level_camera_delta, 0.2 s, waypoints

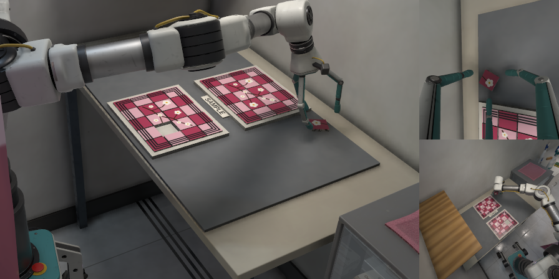R 339 868 1357, 34 94 0, -94 34 0, 89, tips 0 -50 200, 44 26 199, -44 25 199. Base. Camera 922, 3 58 81, 100 -6 0

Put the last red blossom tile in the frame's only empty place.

R521513507501493496501t500500500i500500500m500500500 B500500500
